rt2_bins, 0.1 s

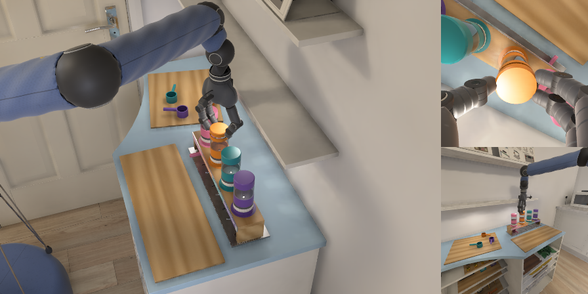R 844 -362 217, 1 4 -100, -40 92 4, 47, tips 0 -34 176, 15 35 178, -15 35 178. Camera 363 -1403 1152, 31 68 -66, 90 -43 -1

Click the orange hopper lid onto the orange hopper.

0 127 128 127 128 128 128 202 128 128 128 128 128 128 128 128 128
